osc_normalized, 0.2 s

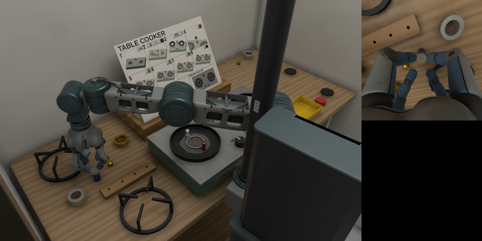R -302 600 84, 0 0 -100, -27 96 0, 37, tips 0 -28 158, 28 0 157, 0 28 158, -28 0 157. Base. Camera -613 -91 832, 56 52 -64, 67 -74 -2

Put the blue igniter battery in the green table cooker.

[0.003, -0.003, -0.118, 0.000, 0.000, 0.000, 0.54, 0.000, 0.000, 0.000, 0.000, 0.000, 0.000, 0.000, 0.000, 0.000, 0.000, 0.000, 0.000, 0.000, 0.000, 0.000]
